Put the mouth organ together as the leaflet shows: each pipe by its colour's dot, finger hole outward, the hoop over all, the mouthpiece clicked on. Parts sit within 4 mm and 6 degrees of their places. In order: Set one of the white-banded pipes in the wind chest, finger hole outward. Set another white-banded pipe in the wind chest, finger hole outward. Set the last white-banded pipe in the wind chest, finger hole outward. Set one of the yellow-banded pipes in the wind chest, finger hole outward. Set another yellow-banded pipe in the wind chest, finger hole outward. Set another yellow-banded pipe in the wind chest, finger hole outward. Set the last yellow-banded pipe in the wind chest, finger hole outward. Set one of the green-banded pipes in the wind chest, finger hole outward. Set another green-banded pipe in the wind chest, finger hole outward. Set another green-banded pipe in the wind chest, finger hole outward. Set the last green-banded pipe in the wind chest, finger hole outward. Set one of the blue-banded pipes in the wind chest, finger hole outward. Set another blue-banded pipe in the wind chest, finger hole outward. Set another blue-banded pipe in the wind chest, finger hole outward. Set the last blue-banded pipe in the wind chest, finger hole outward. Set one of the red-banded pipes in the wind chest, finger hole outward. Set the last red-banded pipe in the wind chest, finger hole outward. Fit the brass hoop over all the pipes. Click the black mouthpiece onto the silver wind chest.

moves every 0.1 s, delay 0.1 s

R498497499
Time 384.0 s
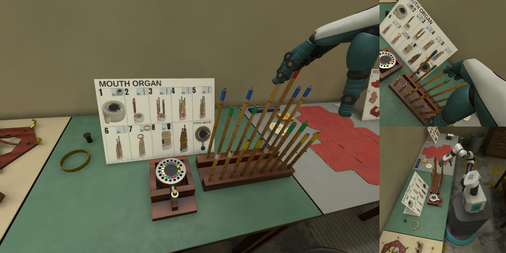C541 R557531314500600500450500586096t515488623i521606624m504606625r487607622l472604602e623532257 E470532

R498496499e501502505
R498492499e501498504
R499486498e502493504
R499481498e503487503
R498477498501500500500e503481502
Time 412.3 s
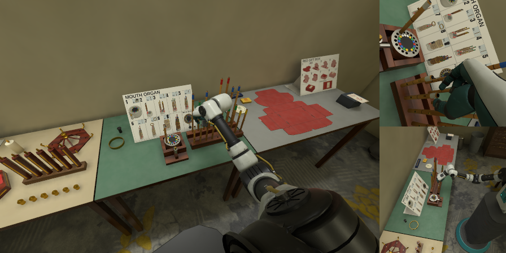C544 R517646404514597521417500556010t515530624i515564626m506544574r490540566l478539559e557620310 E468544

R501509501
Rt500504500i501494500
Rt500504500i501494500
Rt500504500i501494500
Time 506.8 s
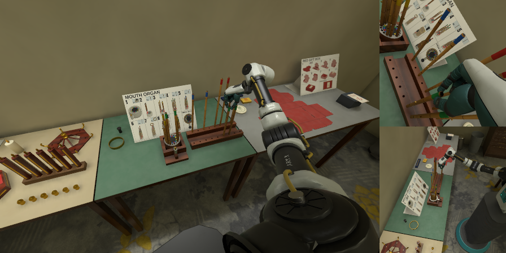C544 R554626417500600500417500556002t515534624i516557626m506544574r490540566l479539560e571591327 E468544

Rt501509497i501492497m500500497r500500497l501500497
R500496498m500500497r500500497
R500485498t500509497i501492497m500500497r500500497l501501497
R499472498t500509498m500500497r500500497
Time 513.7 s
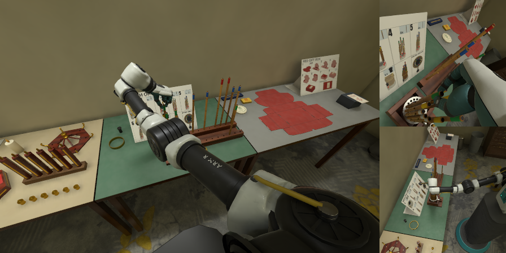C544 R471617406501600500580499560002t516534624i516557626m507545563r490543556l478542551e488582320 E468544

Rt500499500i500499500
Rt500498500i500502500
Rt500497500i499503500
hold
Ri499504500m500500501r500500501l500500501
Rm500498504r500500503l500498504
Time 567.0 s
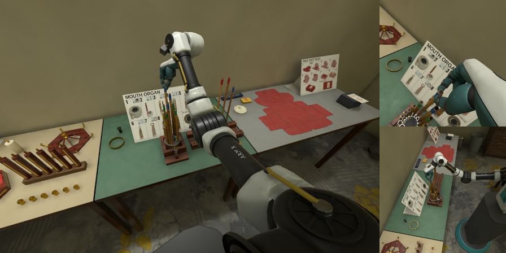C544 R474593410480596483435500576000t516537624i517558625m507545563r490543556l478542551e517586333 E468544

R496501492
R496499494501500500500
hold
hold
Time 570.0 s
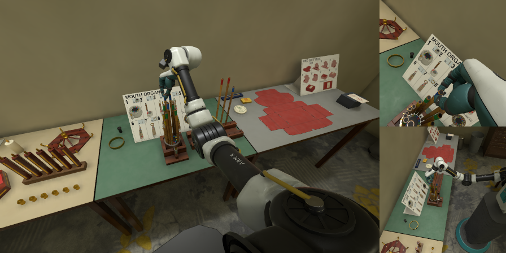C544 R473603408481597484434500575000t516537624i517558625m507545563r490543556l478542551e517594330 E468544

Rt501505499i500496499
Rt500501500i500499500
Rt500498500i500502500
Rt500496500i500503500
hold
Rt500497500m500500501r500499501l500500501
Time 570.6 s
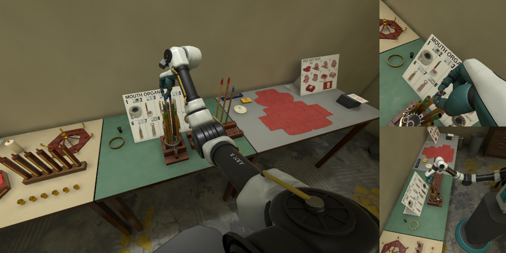C544 R473604408481597484434500575005t516533625i516561625m507545563r490543556l478542551e517594330 E468544

Rt500498500m500498504r500498503l501498503
Ri499501500m500499507r500497504l501497504
R500491498t500497500i499502500m500500505r500499506l500499503
R500477499500501500500t499498500m500500503l500500502
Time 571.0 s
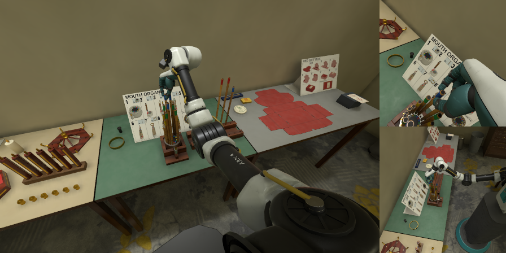C544 R473603408481597484434500575008t516531625i516563625m507544569r490540561l478539555e517593330 E468544

R501470499501507499500m500500502r500500504l501500502
R500474498502518497500m500500502l501500502
R499484496502528496500m500500502r500500502
R498491495503533495500m500500502r500500502l500500502
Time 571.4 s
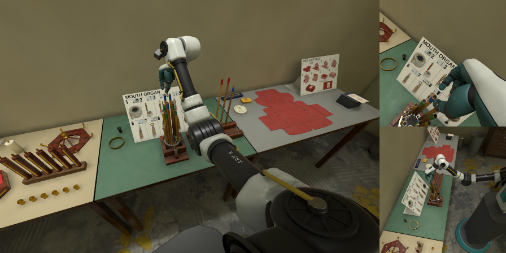C544 R473594408481598490451500587009t515530625i515564626m507543571r490540565l479539557e513592329 E468544

R498496496502535494500m500500502
R497497496501535493500m500500502l500500502
R497498497500535493500
R497497497500535493500
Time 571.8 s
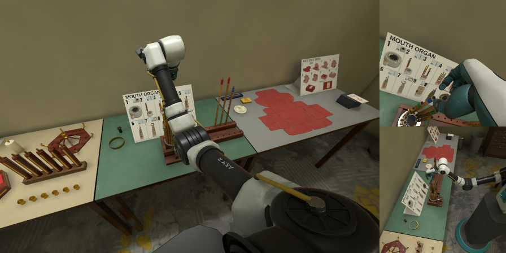C544 R473593408486599499496501600009t515530625i515564626m507543574r490540566l478539559e501593324 E468544

R498497497500535493500
R498497497499535493500
R498497497498533493500
R498497498498530494500
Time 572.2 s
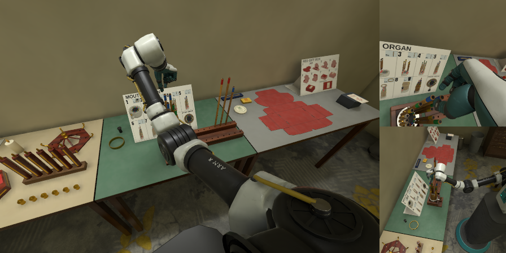C544 R473593407495600502542501591009t515530625i515564626m507543574r490540566l478539560e492586322 E468544

R498501498498524496500
R499508498499516497500
R499510498499508498500
hold
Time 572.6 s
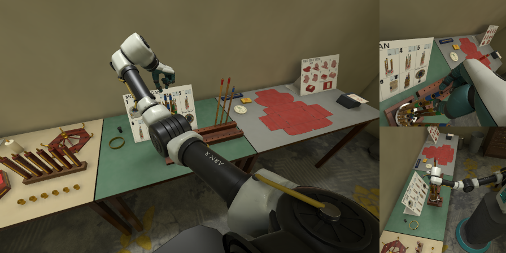C544 R473595407500600500563500578009t515530625i515564626m507543574r490540566l478539560e490580322 E468544

hold
R500498498
hold
R500500498
R501506499
R501514500
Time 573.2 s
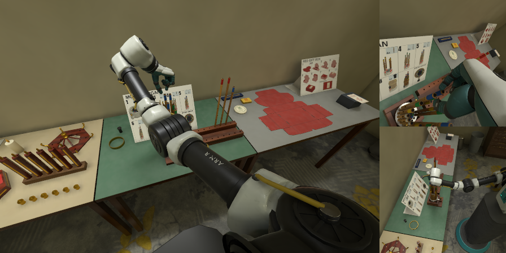C544 R473596407500600500563500578009t515530625i515564626m507543574r490540566l478539560e490580322 E468544

R501517500500500501500
R501516499t500506500i500495500
R501509498
R500503498t500506500i500494500
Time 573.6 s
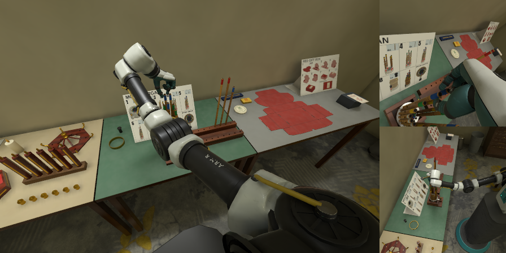C544 R473603408499600500563501578005t515533625i515562626m507543574r490540566l478539560e491584321 E468544

Rt500505500i501494500
Rt500502500i500497500
Rt501505498i501495498r500500499l501500499
Rt501510496i502491496m500500497r500500497l501500497
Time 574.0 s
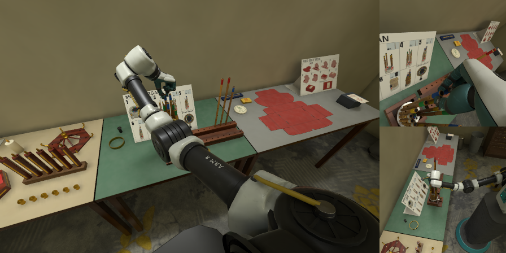C544 R473603408499600500563500578000t515535625i516558626m507543574r490540566l478539560e491584321 E468544

hold
Rt501510497i502490497m500500497r500500497l501500497
R500498498501495500500i501490497m500500497r500500497
R500498498501488500500m500500497r500500497l500500498
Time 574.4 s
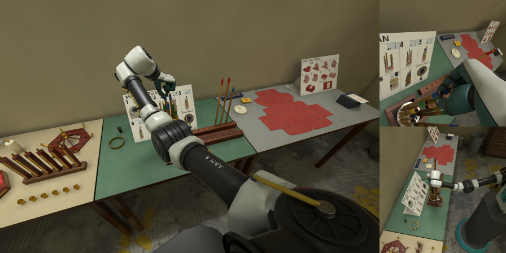C544 R473603408499600500563501578000t515537624i517558626m507543570r490540563l479540556e491585321 E468544

R500498498500480500500m500500497r500500497l500500498
R500497498500475500500
R500498499500473500500m500500497r500501497l500501498
R500498499500472500500
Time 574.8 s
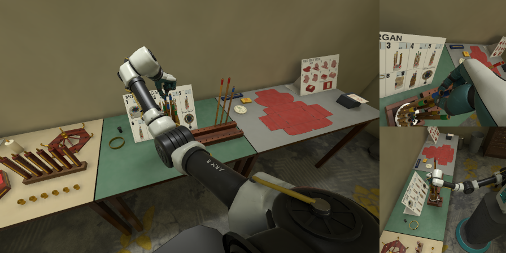C544 R473603408499600500539500592000t515536624i516557625m507544567r490540560l479540554e494592320 E468544

R499498499500472500500m500500497r500501498l500501498
R499498498500471500500
R499498498500471500500m500501498r500501499l500501499
R500498498500472500500
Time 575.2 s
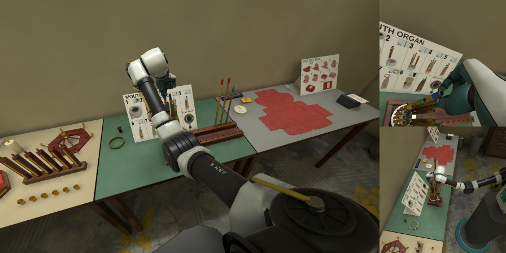C544 R473603408500600500501500600000t515536624i516557625m507544564r490541557l478541552e499596320 E468544

R500498499500472500500
R500498498500472501500r499501499
R499498498500472501500
R500498498500472500500
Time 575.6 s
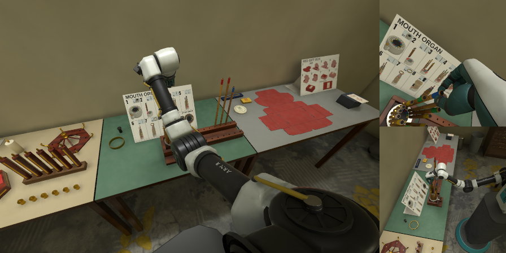C544 R473603408500600500463500593000t515536624i516557625m507545563r490542556l478542551e505597323 E468544

R499498499500474500500
R500498499500476501500
R500498498500481501500
R500498498500486501500
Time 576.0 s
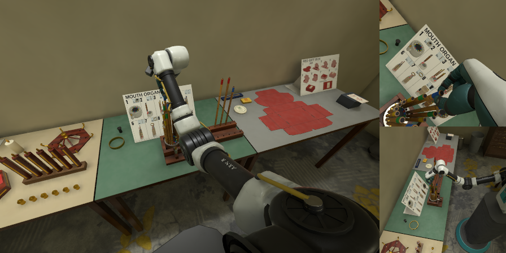C544 R473603408500600499433500575000t515536624i516557625m507545563r490542556l478542551e510595327 E468544

R499498498500493500500
hold
hold
hold
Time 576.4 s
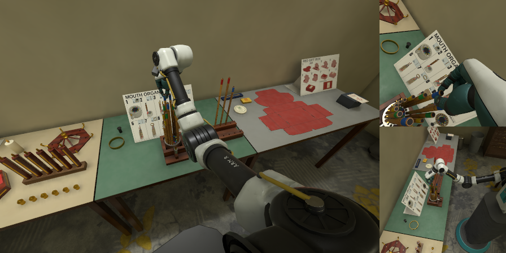C544 R472603408500600499427500568000t515536624i516557625m507545563r490542556l478542551e511594327 E468544

Rt501508498i501493498
Rt500503499i500498499
Rt500499500i500501500
Rt500497500i500503500
Rt500495500i499504500
hold
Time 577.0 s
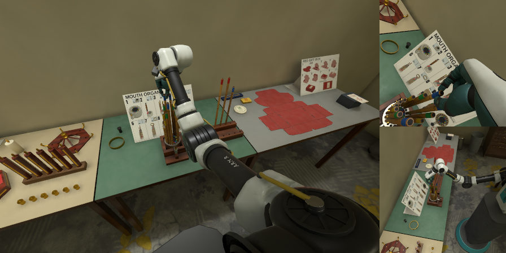C544 R472603408500600499427500568005t515533624i516561626m507545563r490542556l478542551e511594327 E468544

Rt500498500i500502500m500499504r500499502l501498502
Ri500501500r500498506l501498503
R500495498t500498500i500502500m500498505l500498505
R500484498m499500506l500499504
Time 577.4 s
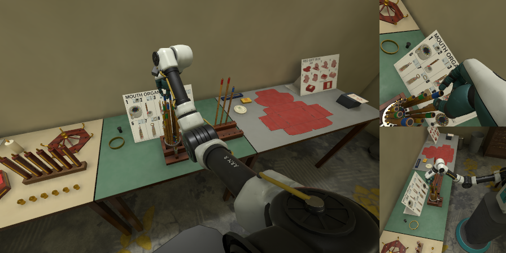C544 R473603408500600499427500568008t515531624i515563626m507543567r490540561l478539555e511594328 E468544

R504473498r500500502
R524474494500503501500m500501504r500500502l501500502
R546483491498508502500m500500502
R561496494496516504500m500500502r500500502l501500502
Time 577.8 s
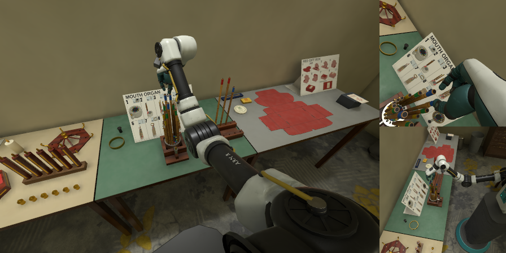C544 R481595406499600499430500572010t515529624i515565626m506543573r490540564l479539558e517594330 E468544

R564501500495522506500r500500502l500500502
R562504505495527508500
R557503507495529509500
R554503508496530510500
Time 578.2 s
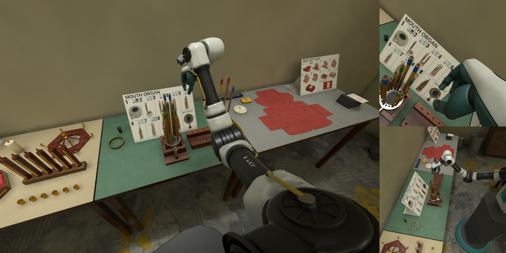C544 R504597408487599495458500591010t515529624i515565626m506543574r490540566l478539560e537600330 E468544

R554503508497530510500
R554503510498530510500
R553503512499529510500
R551504515500529510500
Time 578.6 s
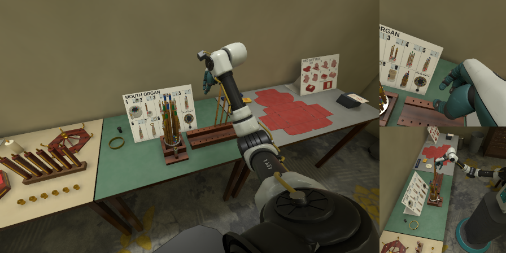C544 R525598413472596499497500600010t515529624i515565626m506543574r490540566l478539560e558600327 E468544

R551504517501530510500
R550504519502530510500
R549503520504530509500
R549504521504528508500
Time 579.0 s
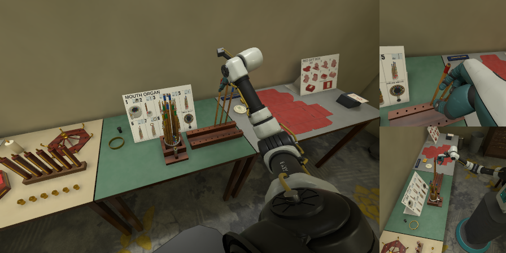C544 R544600422462591515537500593010t515529624i515565626m506543574r490540566l478539560e571598323 E468544

R549504524505526508500
R545504530504520506500
R536505533503513503500
R521508528
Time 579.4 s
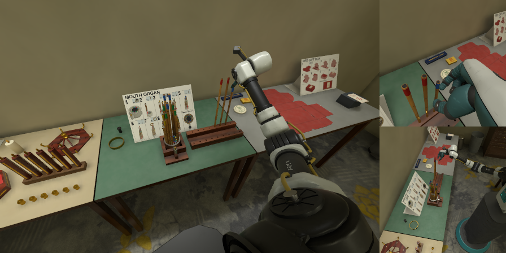C544 R562602434460587530561501579010t515529624i515565626m506543574r490540566l478539560e570594325 E468544

R507512518501503500500
R499509508
hold
hold
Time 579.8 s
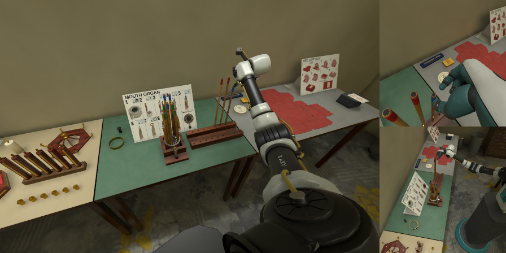C544 R564606439461586532563500577010t515529624i515565626m506543574r490540566l478539560e566594328 E468544

hold
hold
R498505501
R496512504
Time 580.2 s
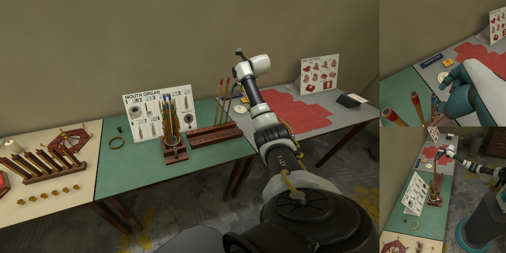C544 R564607440461587532563500577010t515529624i515565626m506543574r490540566l478539560e565594328 E468544

R494516505
R494513504t500505500i500494500
R496507501
Rt500505500i500494500
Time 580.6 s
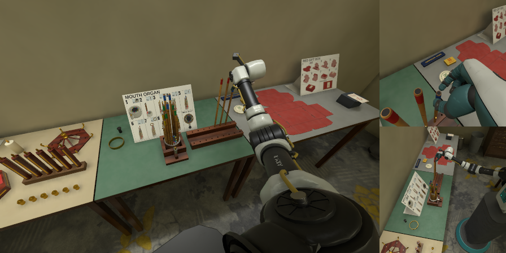C544 R562613442461586532563500577004t515533624i515560626m506543574r490540566l478539560e562595328 E468544

Rt500505500i501494500
Rt500505500i501494500
Rt501502499i501496498
Rt501507497i501492496m500500499r500500499l501500498
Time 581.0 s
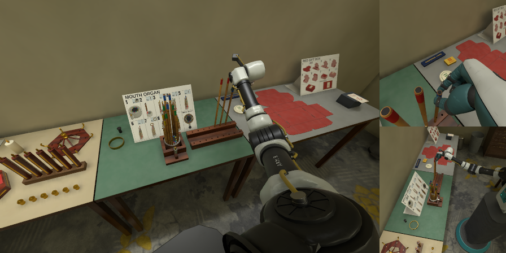C544 R562613442461586532563500577001t515534625i516557626m506543574r490540566l478539560e562595329 E468544

Rt501510496i501490496m500500497r500500497
R499495498l501500497
R499484498m500500497r500500497
R500471498m500500497r500500497l501501497
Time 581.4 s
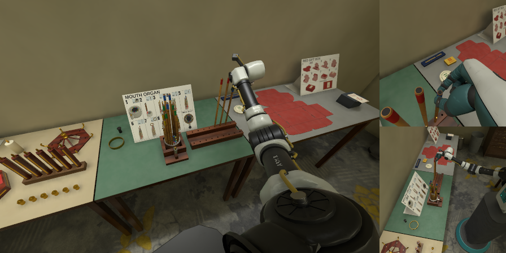C544 R562611442461586532563500577000t515535624i516556626m506544571r490540563l479539557e562595329 E468544

R500460497500499499500m500500497
R500454494500498499500m500500497r500500497l500500498
R500451488500496500500m500500497l500500498
R498451481500494500500m500500497r500501497l500500498
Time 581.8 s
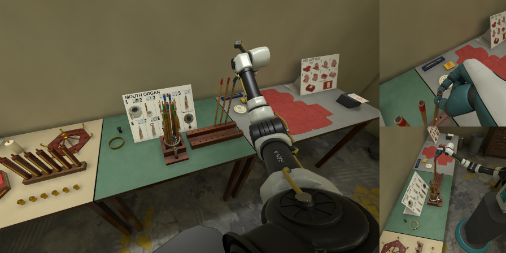C544 R562595440461587531561499579000t515535624i516556626m506544567r490540559l479539554e562589331 E468544

R490462478500492500500
R480476476500490500500m500500497r500501498l500501499
R473489473499487501500
R470495468499485501500
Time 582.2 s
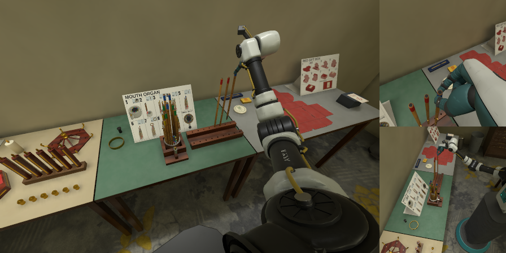C544 R556585431457587526551499586000t515535624i516556626m507544564r490541557l478540552e569588329 E468544

R463497464500483500500t502509498m500501499r500501499l500501499
R456498463500481500500
R448498462500479501500
R443498463499479501500
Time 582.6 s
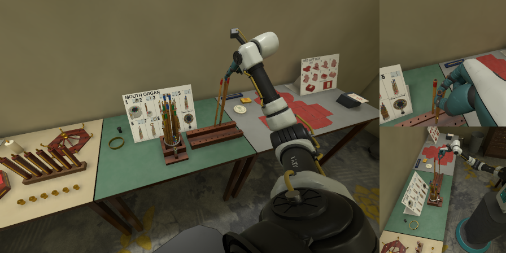C544 R540585417453587515529499596000t515535624i516556626m507545563r490542556l478541551e577591323 E468544

R440499463499479501500
R440499465499479500500
R440499464500478500500
R441498465500479501500
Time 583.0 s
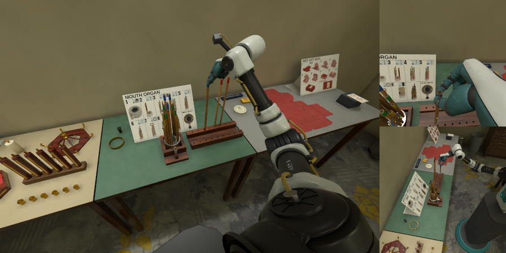C544 R517585402451587501501500600000t515535624i516556626m507545563r490542556l478541551e571597324 E468544

R442498471500481501500
R443498477500483500500
R453498481500486500500
R462499483499488500500
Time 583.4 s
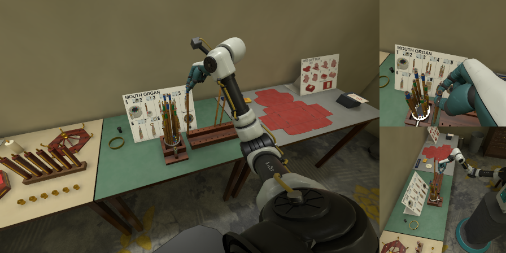C544 R496585392451587489478499597000t515535624i516556626m507545563r490542556l478541551e551604326 E468544

R470499487499490500500
R473502491500492500500
R480514495500495500500
R487524497
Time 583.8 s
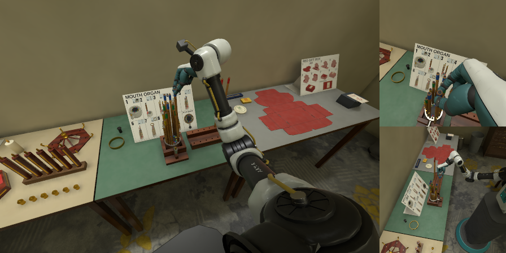C544 R486587389453587483467500594000t515535624i516556626m507545563r490542556l478541551e540606326 E468544

R494521499500499500500
hold
hold
R500498498
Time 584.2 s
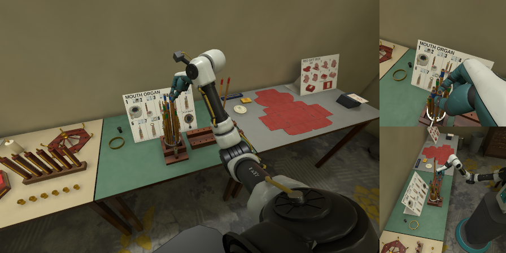C544 R484593389453587483466500594000t515535624i516556626m507545563r490542556l478541551e540609323 E468544

hold
R499499499500501500500
R499499501500502500500
R499500503501503500500
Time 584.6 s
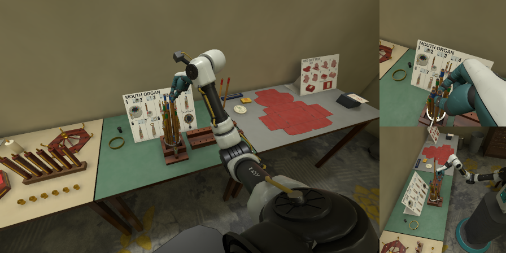C544 R484593389453587483467500594000t515535624i516556626m507545563r490542556l478541551e540609323 E468544

R499499504501503500500
R499500504500503500500
R499499504500503500500
R499500503501503500500
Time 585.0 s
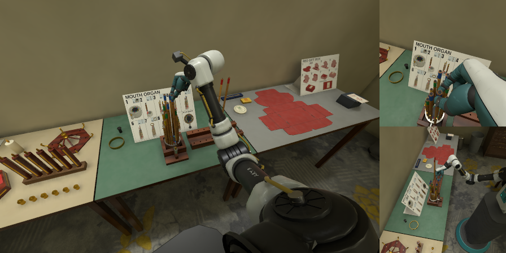C544 R484594391452587486471500596000t515535624i516556626m507545563r490542556l478541551e538609323 E468544

R499500503501503500500
R500500504500503500500
R500500504500503500500
R499499503
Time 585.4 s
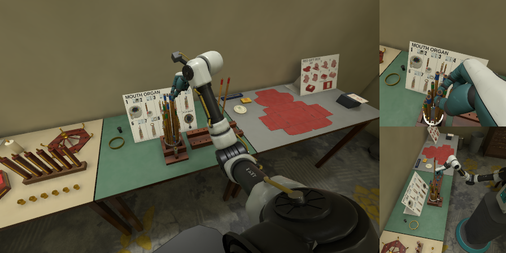C544 R484594394452587488475500597000t515535624i516556626m507545563r490542556l478541551e537609323 E468544

hold
hold
hold
hold
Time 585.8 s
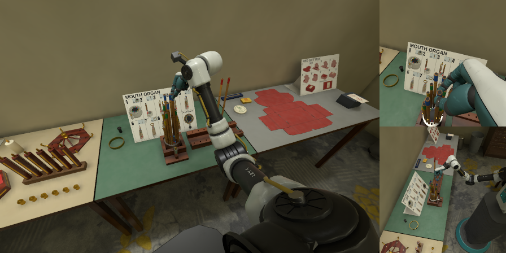C544 R484594394452587488475499597000t515535624i516556626m507545563r490542556l478541551e536609323 E468544

hold
R498498499
hold
hold
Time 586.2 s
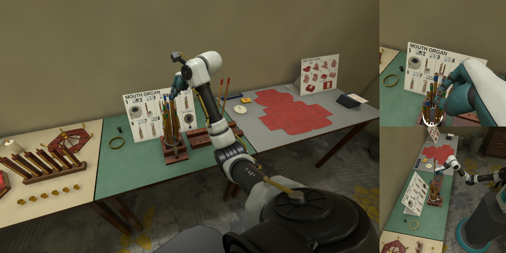C544 R484594394452587488475499597000t515535624i516556626m507545563r490542556l478541551e536609323 E468544

hold
R500500498
R500501498
R500502499
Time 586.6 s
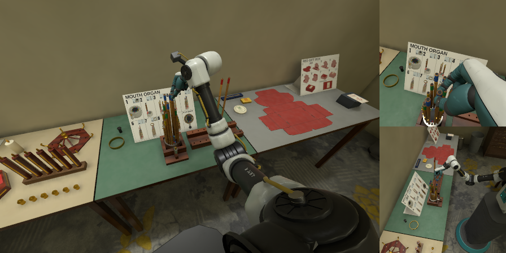C544 R484595394452587488475499597000t515535624i516556626m507545563r490542556l478541551e536610323 E468544

R500501499
hold
hold
hold
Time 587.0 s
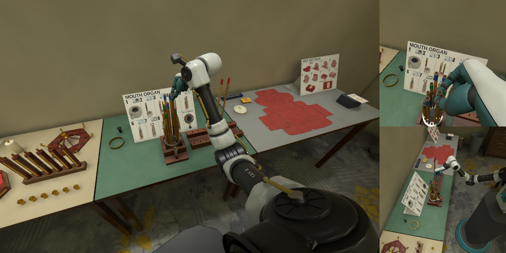C544 R484596394452587488475499597000t515535624i516556626m507545563r490542556l478541551e536610323 E468544

R500506498
R500514497
R501519497
R500516497501499501500
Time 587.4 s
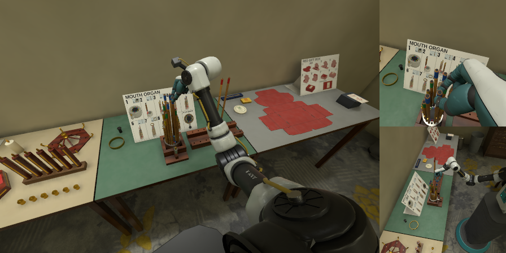C544 R484600394452587488475499597000t515535624i516556626m507545563r490542556l478541551e538612321 E468544

R500510498
hold
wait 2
Rt501505499i501496499
Rt499500500i500499500
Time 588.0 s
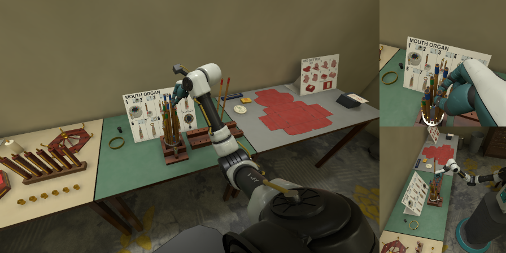C544 R484603394451586488475499597001t515535624i516557626m507545563r490542556l478541551e540614319 E468544

Rt500498500i500502500
Rt500496500i499504500
Rt500496500i499504500
Ri499504500m500500502r500499501l500499501
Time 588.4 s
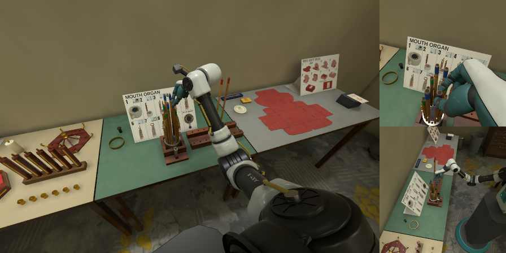C544 R484603394451586488475499597007t515531625i515561626m507545563r490542556l478541551e540614319 E468544

Rt501499500r500497503l501498503
Rm500499507r500499506l501498505
Rm500499504r500500505
Rm500499506r500499503
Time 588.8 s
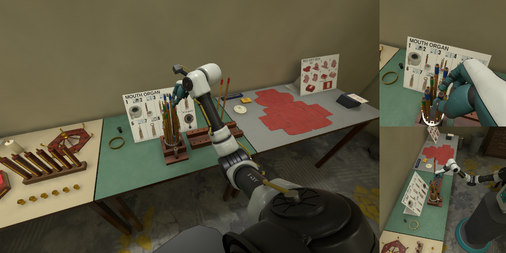C544 R484603394451586488475499597008t515530625i515563626m507544568r490540562l479539556e540614319 E468544

R501491499t500499500i500501500m500500505r500500502l500500502
R502478499m499500505r500500502
R506482505496505499500r500500502l500500502
R512506515490513498500r500500502l500500502
